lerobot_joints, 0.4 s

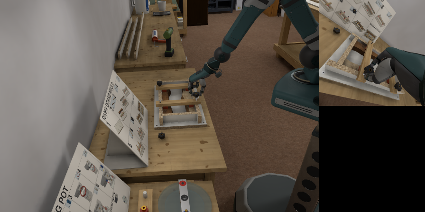R joints -31 26 126 -9 0, 478 267 83, 0 0 -100, 86 51 0, 13, tips 15 28 124, 16 67 126, 7 45 62. Torso joints 714. Base. Camera -182 1160 732, 61 -58 -54, -72 -69 -7
{"j1.pos": -30.7, "j2.pos": 25.9, "j3.pos": 125.9, "j4.pos": -8.7, "j5.pos": 0.3, "grip.pos": 13, "thumb_x.pos": 15.3, "thumb_y.pos": 28.2, "thumb_z.pos": 124.2, "index_x.pos": 15.9, "index_y.pos": 67.0, "index_z.pos": 125.5, "middle_x.pos": 6.7, "middle_y.pos": 45.1, "middle_z.pos": 62.2, "t1.pos": 713.8, "forward.pos": 0.0, "left.pos": 0.0, "turn_left.pos": 0.0}

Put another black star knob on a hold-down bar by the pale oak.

{"j1.pos": -30.4, "j2.pos": 26.0, "j3.pos": 126.0, "j4.pos": -9.5, "j5.pos": -0.1, "grip.pos": 0, "thumb_x.pos": 17.3, "thumb_y.pos": 40.2, "thumb_z.pos": 121.2, "index_x.pos": 17.4, "index_y.pos": 54.4, "index_z.pos": 122.2, "middle_x.pos": 6.7, "middle_y.pos": 45.1, "middle_z.pos": 62.2, "t1.pos": 713.9, "forward.pos": 0.0, "left.pos": 0.0, "turn_left.pos": 0.0}
